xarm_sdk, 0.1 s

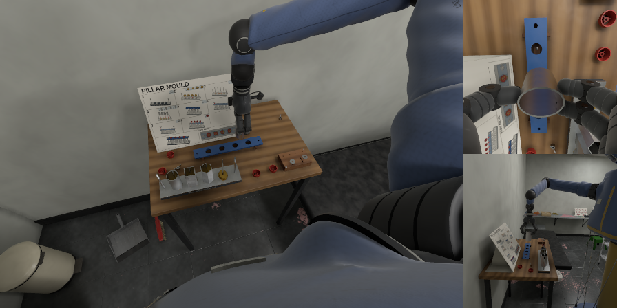R 672 -298 162, 2 0 -100, -98 21 -2, 43, tips 0 -35 159, 15 31 160, -15 30 160. Head -22 53. Camera 125 -36 783, 55 -22 -81, -38 -92 0
arm.set_servo_cartesian([672.1, -298.2, 162.3, -179.0, 0.0, -102.0])
arm.set_gripper_position(240)
arm.move_thumb(0.0, -34.7, 159.4)
arm.move_index(15.2, 31.2, 160.1)
arm.move_middle(-15.2, 30.4, 159.9)
head.move(-22.4, 53.4)

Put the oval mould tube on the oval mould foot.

arm.set_servo_cartesian([638.9, -261.4, 185.9, -179.5, 0.1, -101.0])
arm.set_gripper_position(159)
arm.move_thumb(0.0, -26.6, 156.1)
arm.move_index(15.2, 23.2, 157.9)
arm.move_middle(-15.2, 23.7, 157.8)
